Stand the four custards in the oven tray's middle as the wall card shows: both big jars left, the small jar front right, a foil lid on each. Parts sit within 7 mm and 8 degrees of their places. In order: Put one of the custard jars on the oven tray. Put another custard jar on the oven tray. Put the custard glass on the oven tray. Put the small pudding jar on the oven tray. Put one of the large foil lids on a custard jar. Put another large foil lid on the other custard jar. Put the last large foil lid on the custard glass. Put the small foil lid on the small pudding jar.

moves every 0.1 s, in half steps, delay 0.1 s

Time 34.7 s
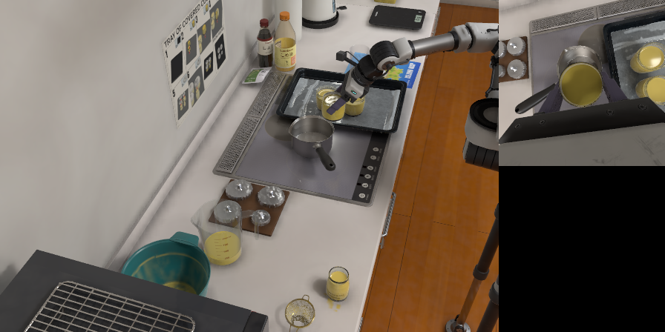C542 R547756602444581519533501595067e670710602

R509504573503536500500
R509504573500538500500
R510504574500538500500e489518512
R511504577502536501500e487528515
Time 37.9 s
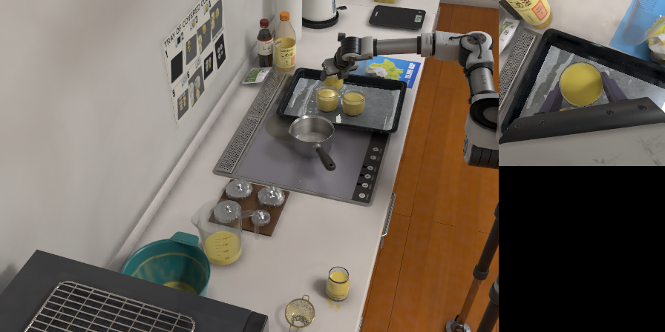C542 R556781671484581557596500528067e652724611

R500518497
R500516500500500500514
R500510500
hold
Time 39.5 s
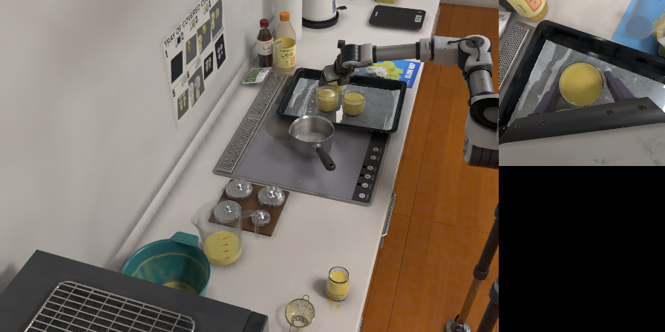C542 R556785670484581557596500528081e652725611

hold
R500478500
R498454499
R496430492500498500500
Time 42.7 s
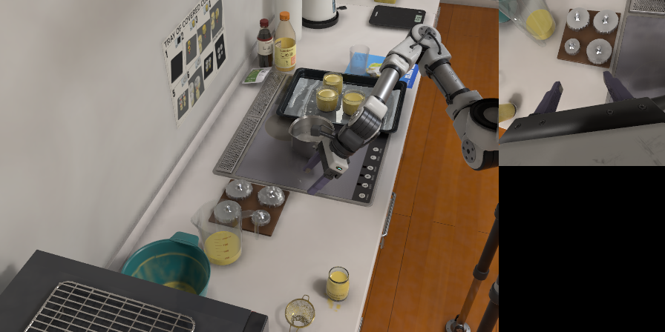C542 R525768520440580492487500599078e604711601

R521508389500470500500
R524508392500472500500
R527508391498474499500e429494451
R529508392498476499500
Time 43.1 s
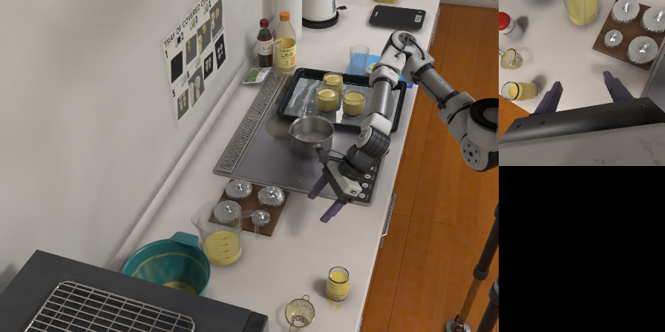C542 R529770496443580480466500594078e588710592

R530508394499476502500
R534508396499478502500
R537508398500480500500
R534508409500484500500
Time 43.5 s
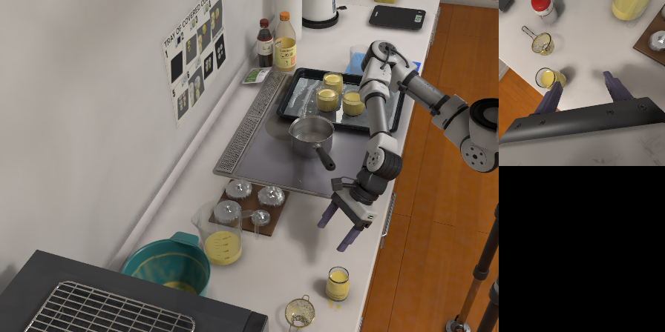C542 R536772473447579470450500587078e572710577

R529510422500488500500
R523510445500492500500
R514506463500494500500
R507502483e492496484
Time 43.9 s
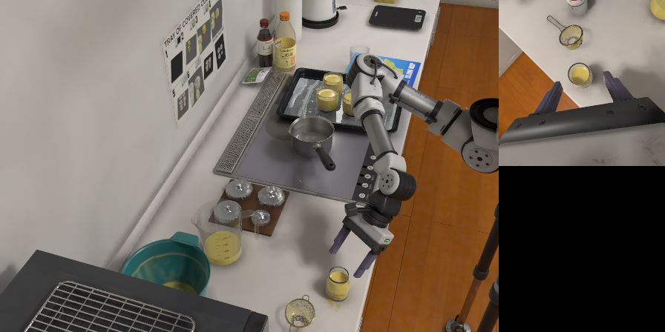C542 R542774457450580466444499583078e564710565

Re499496494
R500500500
hold
hold
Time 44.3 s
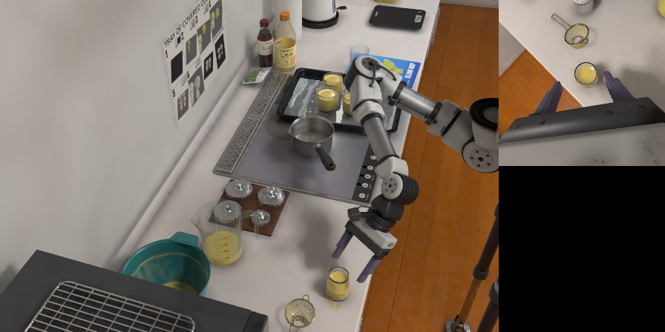C542 R542774456450580466443499582078e564710565

hold
R482514497498500499500
R466530495
R470546493
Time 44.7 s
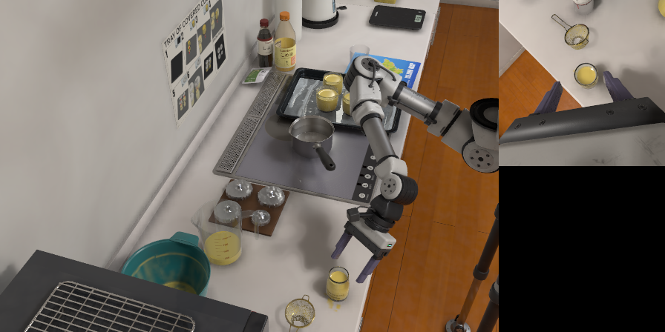C542 R540776456450580465443500582078e563713565

R485552494
R495546494
R495532496
R498516499e498502493
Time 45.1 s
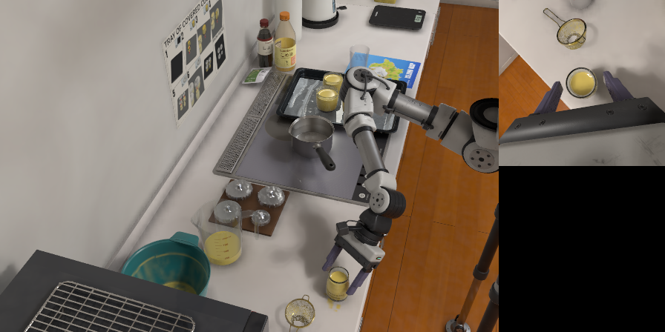C542 R536786454450580465443500582078e560719563

R500506500e500496497
hold
R500500500500500500460
R500500500500500500460
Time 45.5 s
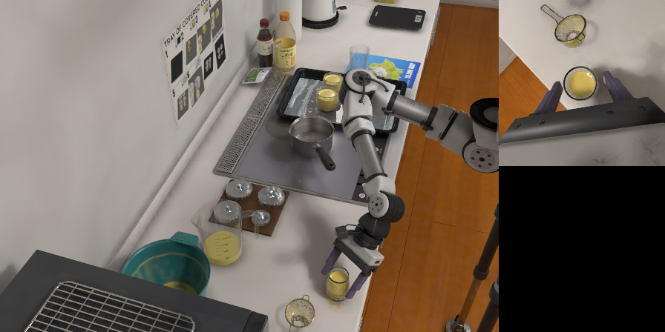C542 R536787454450580465443500582078e560719562

R500500500500500500460
hold
R500500500500500500460
R500500500500500500460
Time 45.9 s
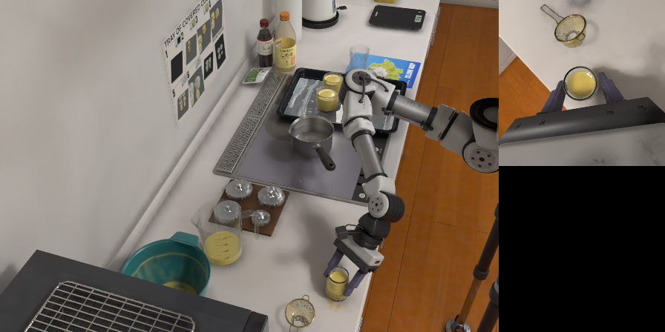C542 R536787454450580465443500582056e560719562

R500500500500500500490
R500500500500500500490
R500500500500500500490
hold
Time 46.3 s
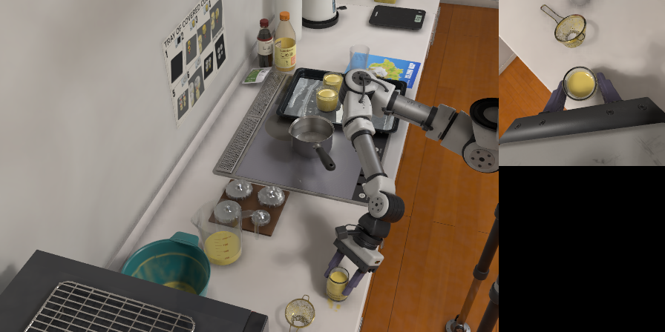C542 R536787454450580465443500582055e560719562

hold
hold
hold
hold
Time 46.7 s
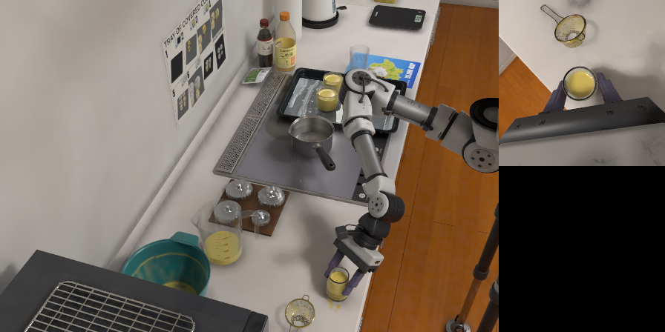C542 R536787454450580465443500582055e560719562

R499480509500502500500
R495460521500504500500
R490448545500506500500
R484448570500510500500
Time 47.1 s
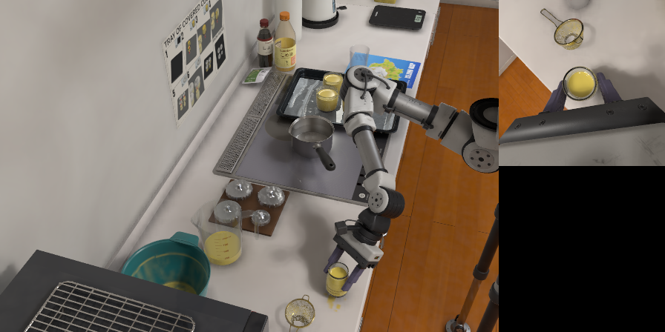C542 R535782458450580466445500583055e564714568

R479454591500514500500
R477464602500518500500
R480468606500520500500
R482468606500522500500e572516575
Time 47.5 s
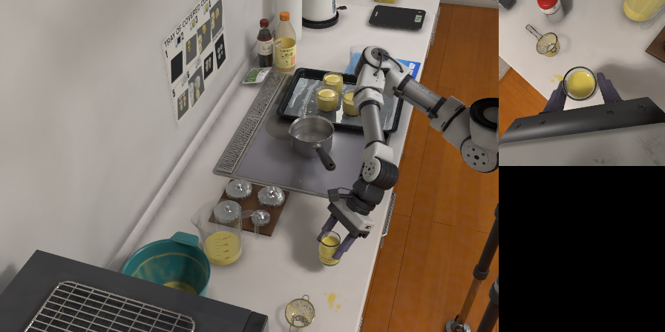C542 R531773478446580472454501589055e579710585

R483468609500524500500e574522571
R487468609500526500500e578508559
R490468609502528501500
R492468610502528501500
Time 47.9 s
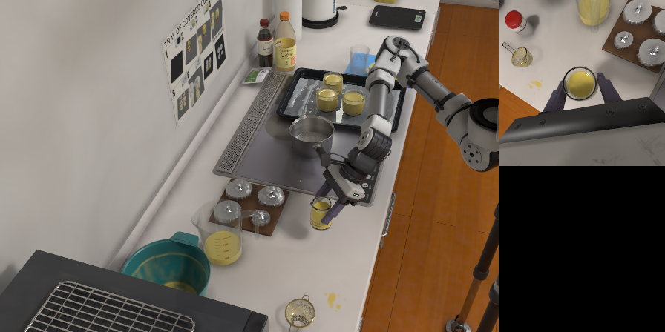C542 R528765502442580482471501596055e596713598

R494468610500530500500
R499468610500532500500
R500470612500532500500
R503474611500534500500
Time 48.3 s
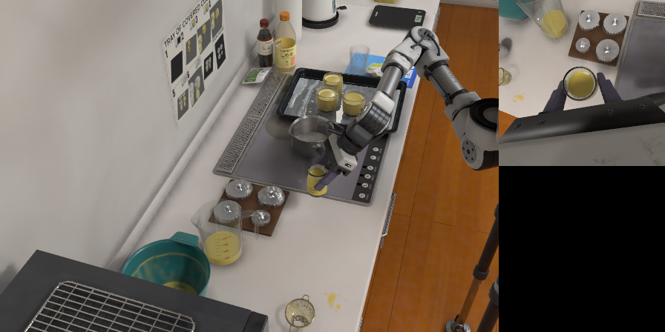C542 R528759526440580496494501600055e614712606

R508482615501536498500
R511488614503536500500
R515494615502536501500
R518498615500536500500
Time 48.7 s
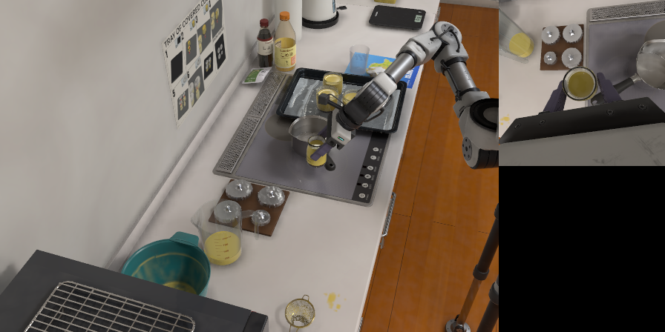C542 R530755551441580512520500598055e630712609

R521500614500538500500
R525500612500538500500
R530498611502536501500
R533498611503536500500
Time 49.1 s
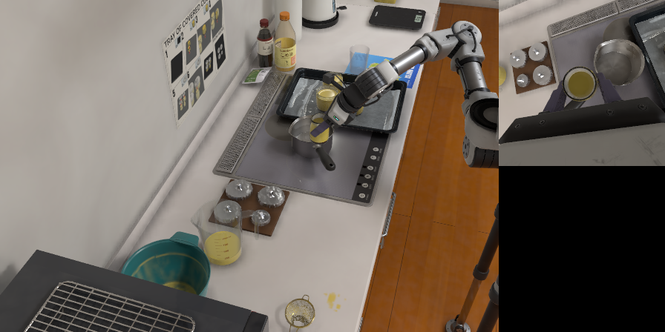C542 R535755576446580528547501588055e644713609

R536502610501536498500e552494493
R539504610500536500500
R541506607500534500500
R545508605500532500500
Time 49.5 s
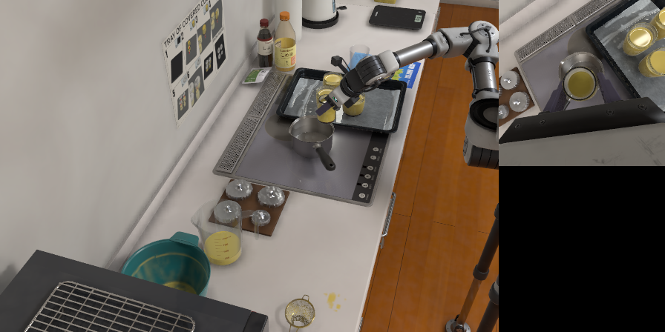C542 R543756600456580541568500573055e655713608

R546510603502530501500
R549508603502530501500
R553510600501530498500
R554510599501528498500
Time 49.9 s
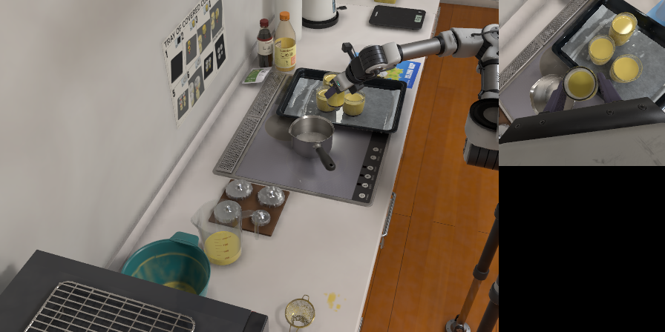C542 R554758623466580550583500555055e664716606

R558510597500524500500
R559508595500522500500
R561510594500522500500
R560518588500520500500
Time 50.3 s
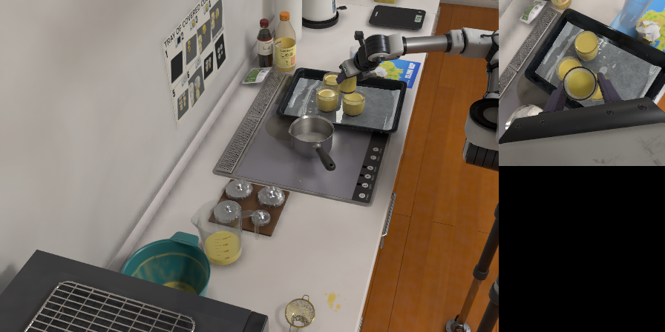C542 R567761644477580555592500539055e672719604

R553530573502514501500
R542538558503510500500
R527536537501506498500
R516530522500504500500
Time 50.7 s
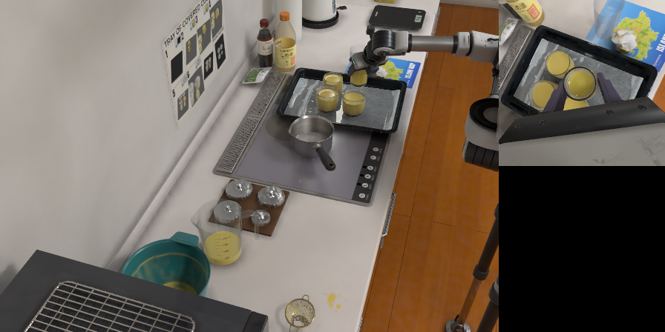C542 R578768659482580558596500529055e676724603

R509514509
R502504501
hold
hold
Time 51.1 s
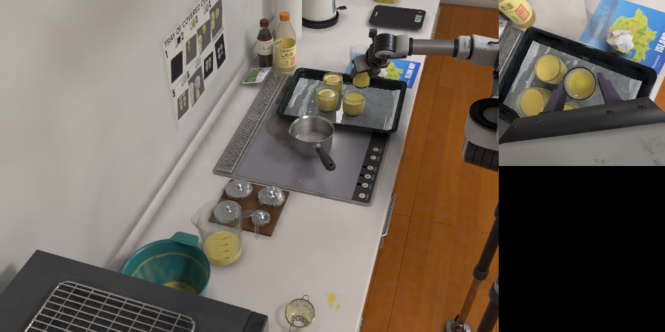C542 R579771661483580558596500528055e677725603

hold
hold
R496516505
R495534511
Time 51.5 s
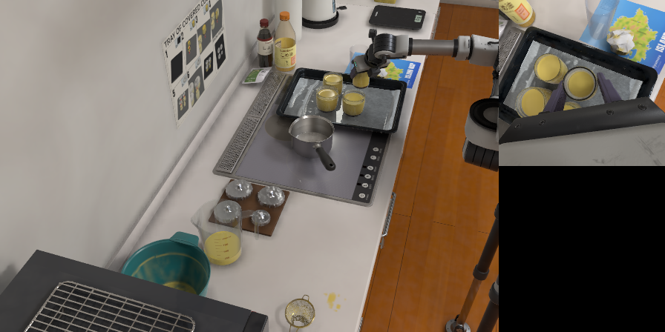C542 R579771661483580558596500528055e676726604

R495544511
R496542505
R499534502
R500524500
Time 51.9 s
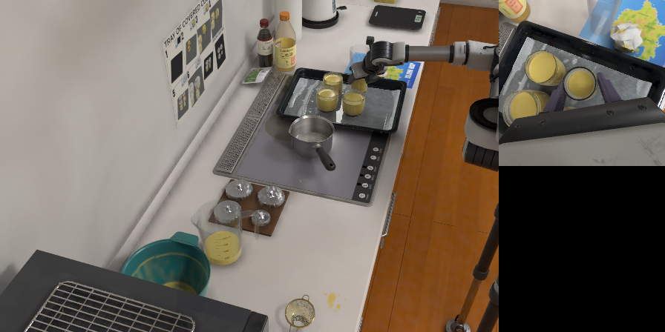C542 R578781663483580558596500528055e675731605

R501518498
R501518498500498500514
hold
R500502500500500500500
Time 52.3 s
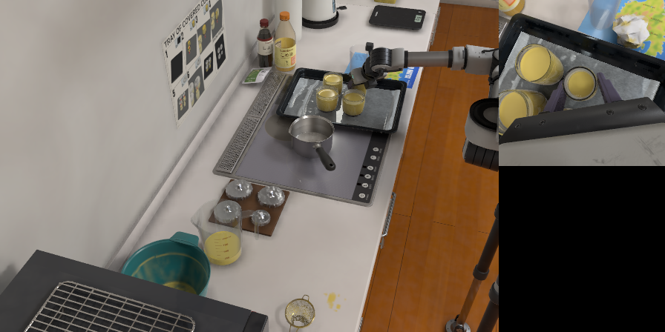C542 R578785663483580558596500529055e676733605

hold
hold
hold
hold
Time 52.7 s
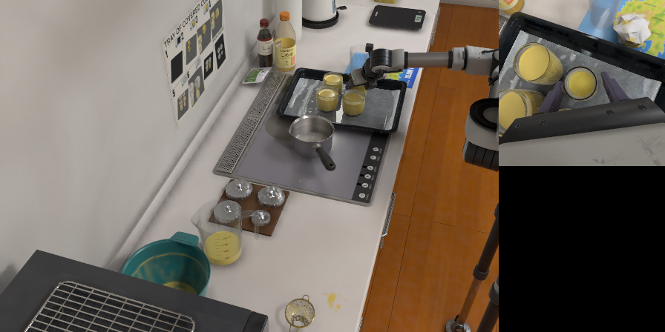C542 R578785663483580558596500529069e675732605

hold
hold
hold
R500480500e498482499
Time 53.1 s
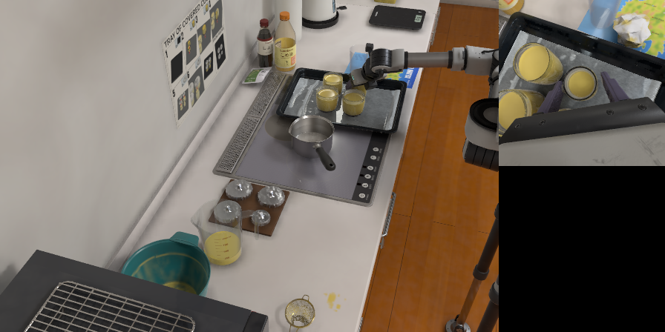C542 R578785663483580558596500529069e675732605

R500456500
R498432499
R493422492500498500521
R474430468500494500500
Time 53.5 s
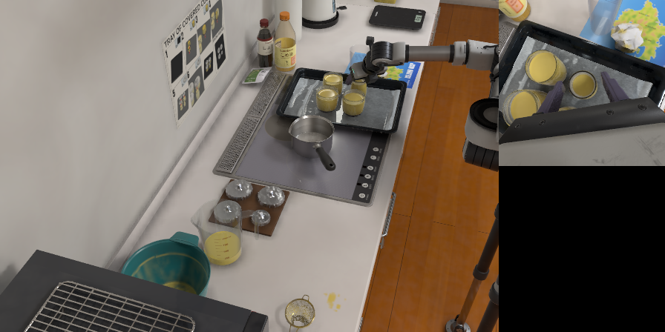C542 R578774663482580558596500529069e675725604

R452448443500488500500
R439474428500482500500
R433496422500476500500
R433506419500474500500
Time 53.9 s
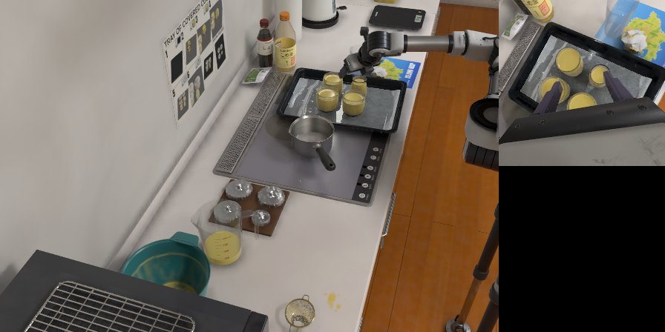C542 R567765650476580556592500539090e670721605

R432508416500472500500
R432508413500468500500
R435508413499466502500
R438508412499466502500
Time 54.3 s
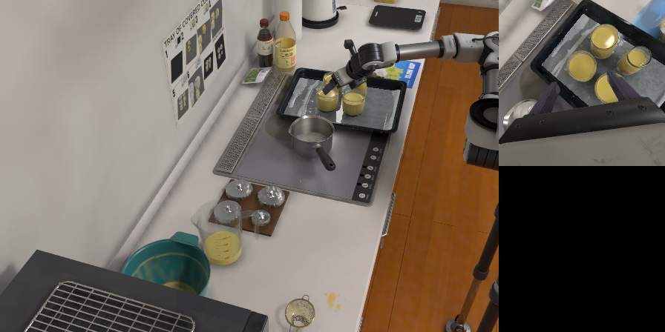C542 R552767632464579549581500559090e663722608

R438506412500464500500
R439506414500464500500e461500509
R444508414499464502500
R446508414499464502500
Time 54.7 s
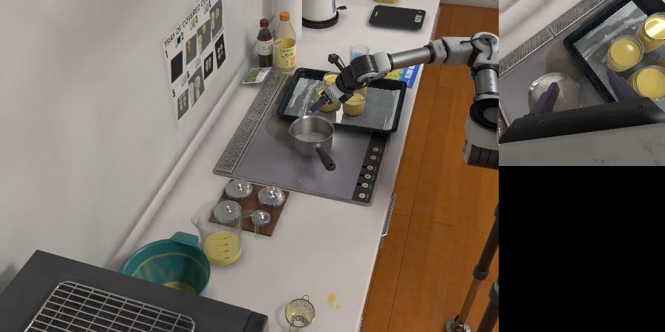C542 R538768613452579538563500578090e654723610

R446506414499464502500
R448506412500464500500
R449506411502466501500
R450508409499466502500
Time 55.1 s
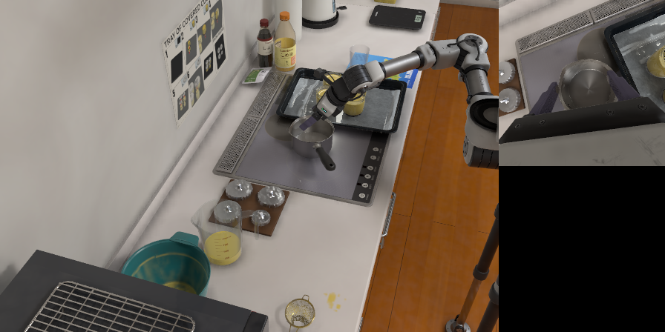C542 R527769594444579524539500592090e643725612

R451508407499464502500
R451510405499464502500
R452516403500466500500
R455522405500470500500e429508493
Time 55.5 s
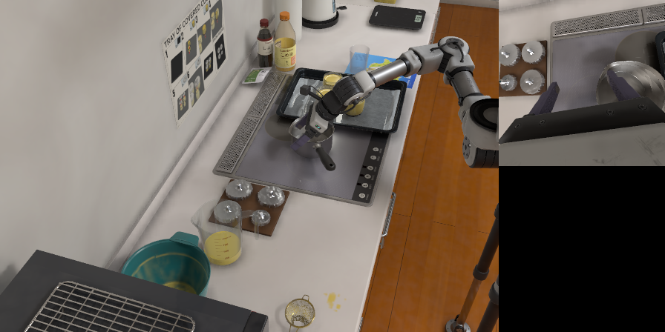C542 R515772573439578508514501599090e629727612

R457528407500472500500e428510490
R458532408499474502500e426520486
R462536410499478502500e432520485
R466534421500482503500e436522483
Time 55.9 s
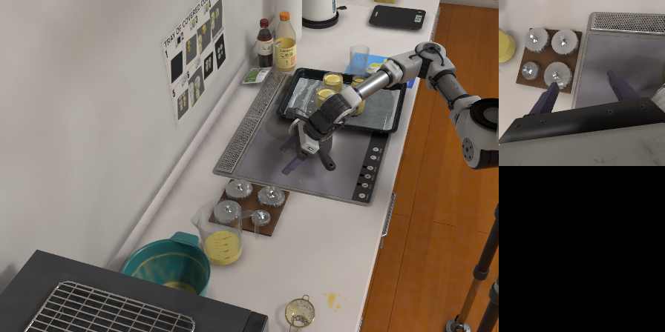C542 R506778553438578496494501600090e613730609

R473530436502486501500e444518482
R481522451500490500500
R488516469500494500500
R493506485
